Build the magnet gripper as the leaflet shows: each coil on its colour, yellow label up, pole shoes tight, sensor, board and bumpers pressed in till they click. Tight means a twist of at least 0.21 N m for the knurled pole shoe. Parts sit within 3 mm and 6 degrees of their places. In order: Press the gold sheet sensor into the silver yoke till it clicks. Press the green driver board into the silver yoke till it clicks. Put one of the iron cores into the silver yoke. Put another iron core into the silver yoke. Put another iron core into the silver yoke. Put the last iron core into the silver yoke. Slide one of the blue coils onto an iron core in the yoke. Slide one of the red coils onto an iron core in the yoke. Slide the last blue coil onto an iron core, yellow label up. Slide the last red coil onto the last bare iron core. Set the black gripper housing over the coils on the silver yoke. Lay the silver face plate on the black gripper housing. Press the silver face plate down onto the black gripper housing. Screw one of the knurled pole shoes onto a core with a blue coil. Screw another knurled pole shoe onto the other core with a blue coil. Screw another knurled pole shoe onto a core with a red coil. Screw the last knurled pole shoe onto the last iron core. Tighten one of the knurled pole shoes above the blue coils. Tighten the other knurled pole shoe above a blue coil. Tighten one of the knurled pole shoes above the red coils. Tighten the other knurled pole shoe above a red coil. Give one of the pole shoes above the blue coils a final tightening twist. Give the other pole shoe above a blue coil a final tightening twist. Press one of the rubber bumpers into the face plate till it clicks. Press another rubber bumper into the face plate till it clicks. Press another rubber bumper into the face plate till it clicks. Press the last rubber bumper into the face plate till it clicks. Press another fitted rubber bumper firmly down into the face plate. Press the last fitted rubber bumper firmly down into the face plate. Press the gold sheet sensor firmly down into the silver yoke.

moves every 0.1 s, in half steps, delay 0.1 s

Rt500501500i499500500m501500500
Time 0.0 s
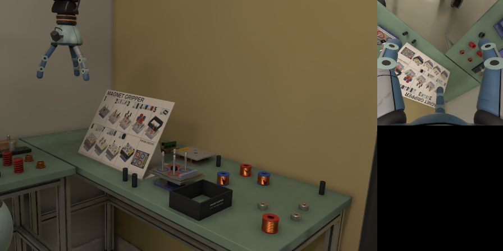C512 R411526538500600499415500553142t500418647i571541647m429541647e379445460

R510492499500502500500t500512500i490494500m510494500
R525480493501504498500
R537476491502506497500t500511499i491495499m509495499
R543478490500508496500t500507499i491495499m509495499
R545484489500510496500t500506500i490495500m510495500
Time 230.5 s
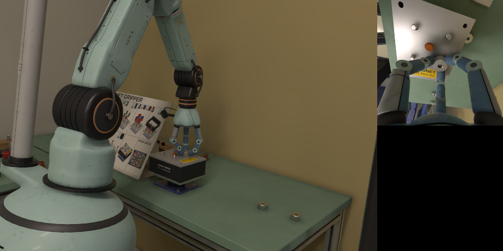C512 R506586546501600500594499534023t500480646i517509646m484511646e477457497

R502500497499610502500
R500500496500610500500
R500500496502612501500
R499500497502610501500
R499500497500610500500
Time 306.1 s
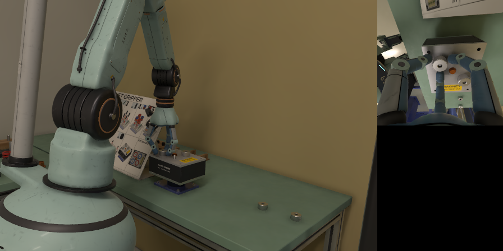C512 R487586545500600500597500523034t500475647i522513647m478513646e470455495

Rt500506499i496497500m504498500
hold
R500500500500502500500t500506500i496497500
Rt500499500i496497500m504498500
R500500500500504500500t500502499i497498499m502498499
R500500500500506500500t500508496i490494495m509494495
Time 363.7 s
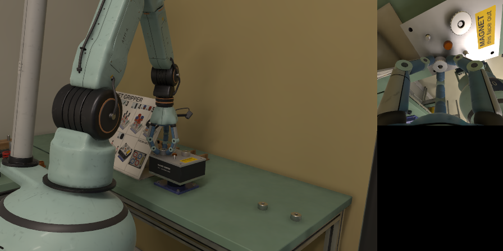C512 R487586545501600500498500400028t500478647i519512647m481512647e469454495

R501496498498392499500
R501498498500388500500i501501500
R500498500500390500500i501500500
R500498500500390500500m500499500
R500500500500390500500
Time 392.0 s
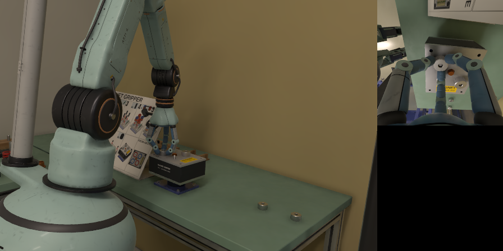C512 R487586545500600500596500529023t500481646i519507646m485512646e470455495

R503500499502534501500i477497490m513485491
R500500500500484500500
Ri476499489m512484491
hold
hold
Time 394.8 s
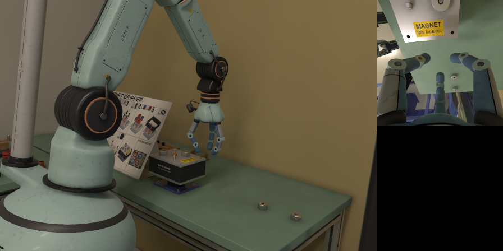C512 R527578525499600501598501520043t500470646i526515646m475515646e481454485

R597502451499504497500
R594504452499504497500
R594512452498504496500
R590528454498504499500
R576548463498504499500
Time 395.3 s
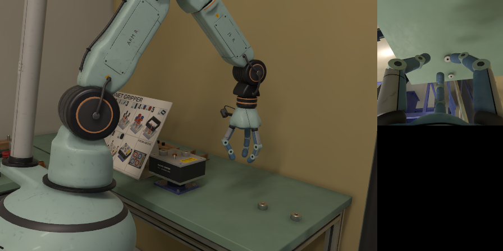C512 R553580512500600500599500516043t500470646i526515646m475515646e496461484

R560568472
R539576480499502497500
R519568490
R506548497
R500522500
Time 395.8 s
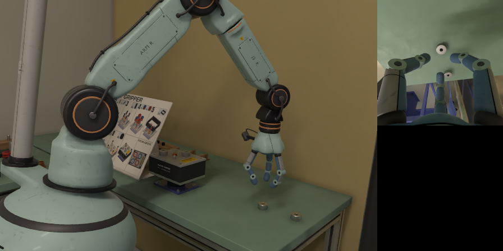C512 R565597506499600500599501514043t500470646i526515646m475515646e509472487

hold
hold
hold
R500516504500502500500
R501534507
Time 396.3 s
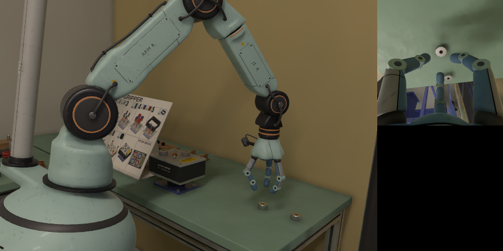C512 R565599506500600500599500514043t500470646i526515646m475515646e510472487

R502550505
R501558503
R500550500
R500532500
R500516500
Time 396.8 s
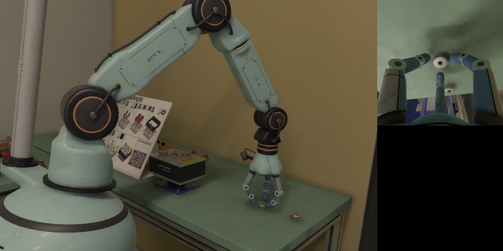C512 R565612507500600500599500513043t500470646i526515646m475515646e516480490

hold
hold
Rt500505500i497498500m503498500
hold
Ri497498500m503498500
Rt500505500i497498500m504498500
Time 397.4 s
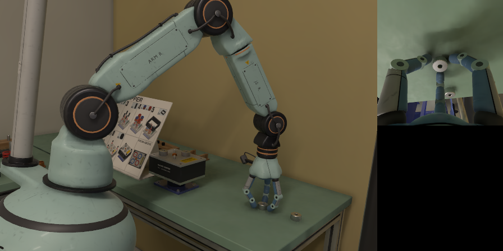C512 R565613507500600500599500513036t500475646i523514646m477513646e516480490

Ri497498500m503498500
Rt500505500i497498500m504498500
Rt500505500i496498500m504498500
Rt500505500m504498500
Rt500499500i496498500m499500500
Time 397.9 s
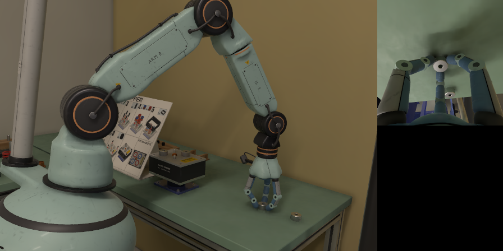C512 R565613507500600500599500513027t500480647i519511647m481512647e516480490

Rt500503499i498499499m502498499
R500502500t500508496i492495496m509494495
Rt500511495i489494494m513492494
R500498500i490494495
R500478500500496500500t500509496
R500456500500488500500m511493495
R500438500500470500500
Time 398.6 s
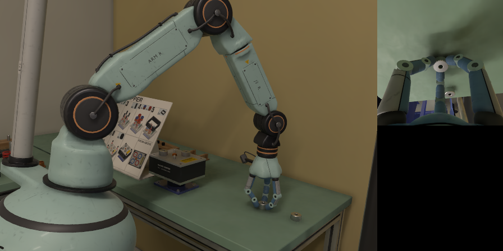C512 R565610507500600500599500516024t500482646i518510646m482511646e514477489

R499426502500450500500i489494495m512493494
R496424502500438500500t500511495i488493494m514492493
R492430502498434499500t500512495i486492493m515491492
R485438506498434499500m516490492
R479444509499434502500i485492493
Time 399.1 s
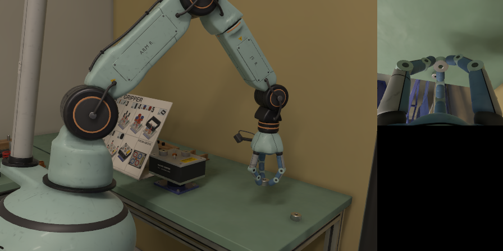C512 R564592507501600500582499558024t500482646i518510646m482511646e505468486

R473452512499432502500t500512494
R466460515499432502500
R461468517498432499500
R458476518498432499500
R457482519499432502500
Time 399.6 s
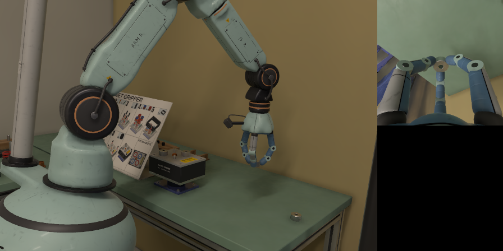C512 R555579511501600500525500597023t500482646i518510646m483511646e493459484

R456488521499434502500
R454494520500434500500
R454496520500432500500
R455498518500432500500
R455500518499434502500
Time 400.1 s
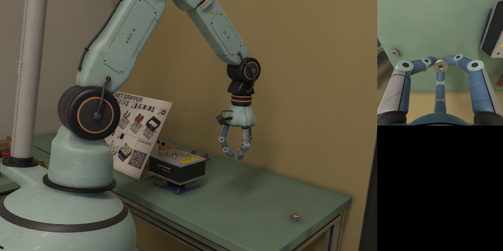C512 R542577516500600500461500592023t500482646i518510646m483511646e485456484

R455500518499434502500
R454500520500432500500
R454500520500432500500
R454498520500432500500
R451500521500434500500
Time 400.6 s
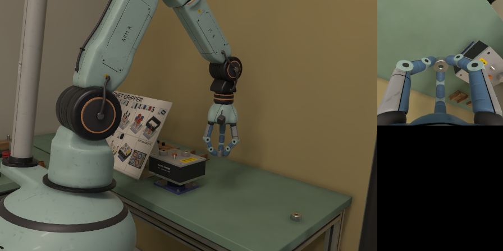C512 R530577522500600500413500549023t500482646i518510646m483511646e479453484

R451500521500434500500
R450498523500432500500
R446500522499432502500
R445500524499434502500
R441502527500434500500
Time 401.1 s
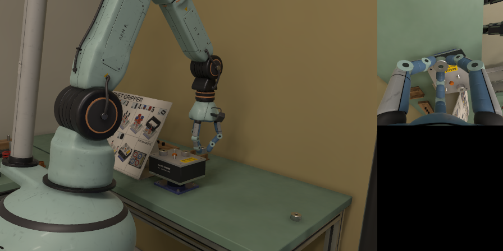C512 R515577528500600499401500487023t500482646i518510646m483511646e474452484

R436504528502434501500
R431506528502436501500
R437514526500448500500
R450520520499464502500
R473514512501482503500
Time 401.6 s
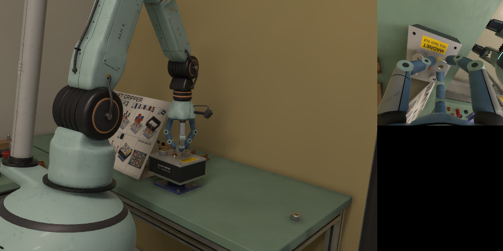C512 R498580535501600499423500436023t500482646i518510646m483511646e470451486

hold
hold
hold
hold
R502504504501500498500
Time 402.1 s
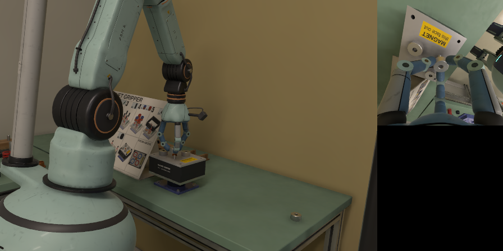C512 R496581536500600500426500432023t500482646i518510646m483511646e470451487

R506506506
R505508503
R502508501
R500508500t500511495i484492492
R500510500
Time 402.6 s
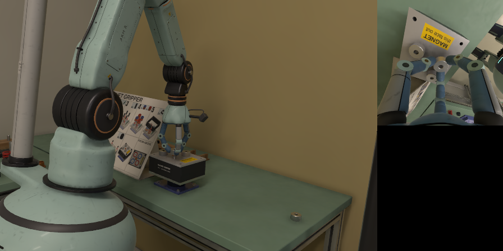C512 R497583536500600500426500432023t500482646i518510646m483511646e471452489

R500510500
R500510500
R500508500
R500508500
hold
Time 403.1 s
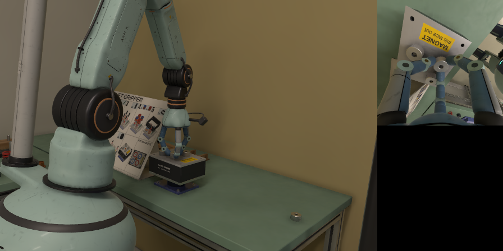C512 R497585536500600500426500432023t500482646i517511646m482511646e472453490

R500504500
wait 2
R502504501500548500500
R502504501500598500500
R500504500500614500500
R499504502502618501500
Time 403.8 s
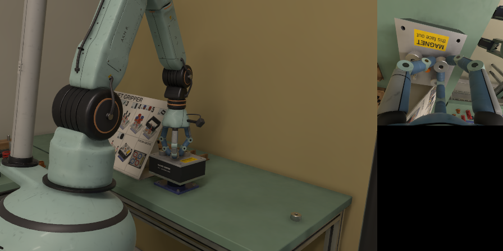C512 R497585536501600500404501472023t500482646i518510646m483511646e472453490

R501504503502620501500
R501504503499618502500
R501504503499616502500m513489492
R501504503502618501500
R501504503502618501500
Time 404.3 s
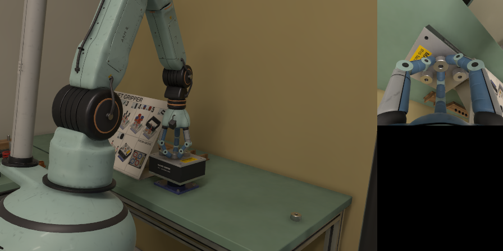C512 R497586536500600499425501566023t500482646i519509646m484511646e472453491

R501504503502620501500
R502504504500618500500
R502504504500618500500
R502504504502618501500
R502504504502620501500i483495492m512490493
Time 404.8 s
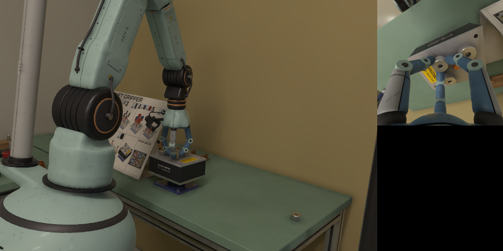C512 R497586536500600499524501597023t500481646i519509646m484510645e472453491

R502504504502620501500
R502504504502616501500
R503504502502618501500
R503504502502618501500
R503504502500618500500i486494494m514492493
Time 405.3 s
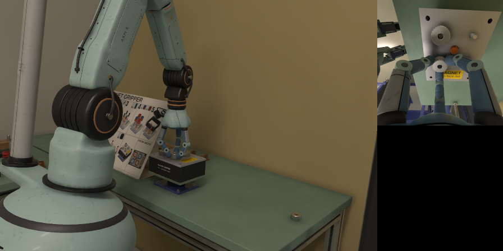C512 R497586536499600500599501510023t500480646i517509645m482509645e472453491

R503504502500618500500
R502504501502618501500
R502504501502618501500
R502504501500618500500
R502504501500616500500
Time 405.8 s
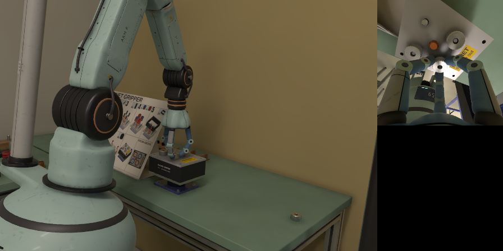C512 R497586536499600501553501415023t500481646i516510645m481509646e472453490

R502504501500616500500t500513494i487493493m516491492
R502504501500612500500
R502504501500570500500
hold
hold
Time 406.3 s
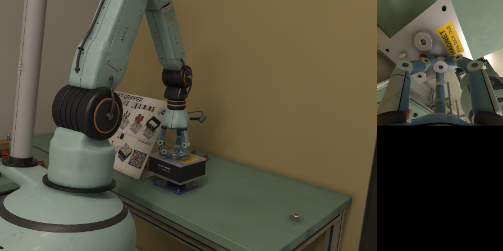C512 R497586536500600500472500404023t500482646i517510645m482510646e472453491

hold
R500500500
hold
hold
Ri486491493
R500500500
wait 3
R502502501t500509497i490494495m511493495
R502504501t500503499i497498499m503498499
R502504501500496500500t500499500i501501500m499501500
R502504501500486500500t500496500i503502500m497501500
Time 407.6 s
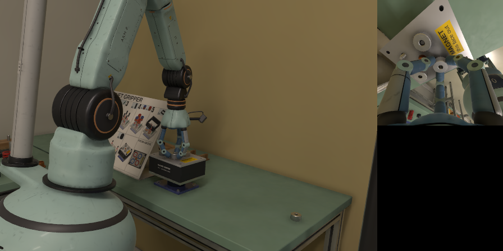C512 R497586536500600500472500404024t500481646i518510646m481511646e472453491

R502500501500450500500m498501500
R501496498500410500500i502501500
R499496497500394500500i501500500
R498498499498390499500
R500498500499390497500t500498500
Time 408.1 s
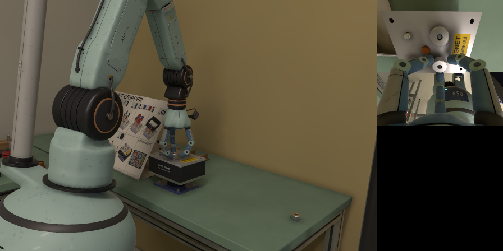C512 R497585536500600500539500408031t500477646i520512646m479512646e472453490

R500500500500390500500i501501501
R500500500500390500500t500498500m500501500
R500498500498390499500
R498498499499390497500t500499500m499501500
R500500500500388500500
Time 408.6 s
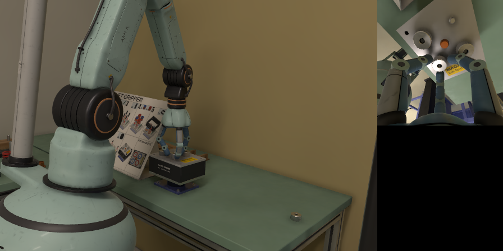C512 R497585536500600500600500498034t500475646i521513647m479513646e472453490

R500500500500390500500
R500500500498390499500i501500500
R500500500498390499500
R500500500500390500500
R500500500500388500500
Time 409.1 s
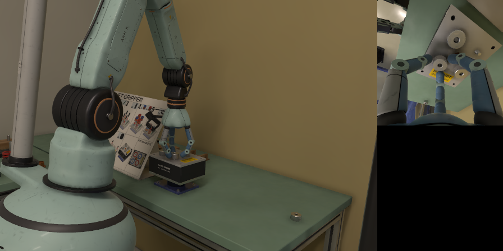C512 R497585536500600500552500585035t500475646i522513647m478513646e472453490

R500500500501388498500
R500500500499390497500
R500500500498392499500
R500500500498390499500
R500500500500390500500
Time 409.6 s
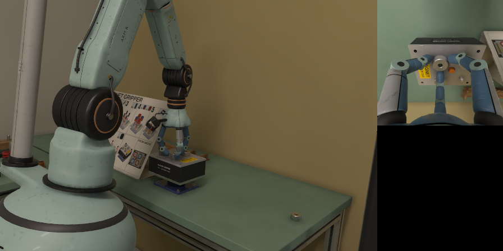C512 R497585536500600500452500587035t500475646i522513647m478513646e472453490

R500500500500390500500
R500500500499388497500
R500500500499390497500
R500500500498392499500
R500502500500390500500
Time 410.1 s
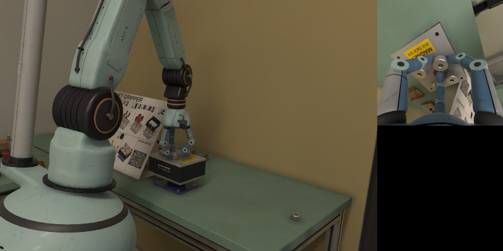C512 R497585536500600500400500502035t500475646i522513647m478513646e472453490

R500504500500388500500
R500504500498388499500
R500502500499398497500
R500500500501436498500
R500500500500478500500
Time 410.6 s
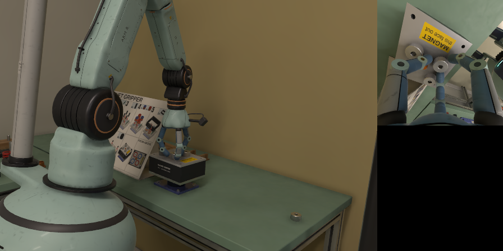C512 R497586536500600500434500425035t500475646i522513647m478513646e472453490

hold
R500500500500500500500
hold
Rt500504500i495498500m503498500
hold
Rt500504500i495498500m503498500
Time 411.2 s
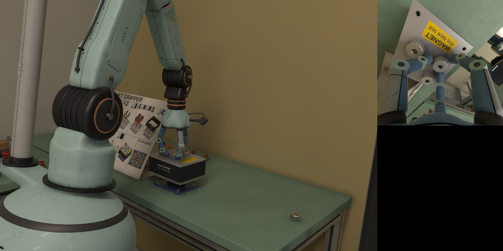C512 R497586536500600500437500422030t500477646i519511647m479512646e472453490

R500500500500502500500t500504500i495497500m504498500
R500500500500504500500t500504500i500499500m504498500
R500500500500506500500t500502500m499500500
R500500500500516500500t500504498i493496496m506497497
R500500500502552501500t500508496i487493493m511493494
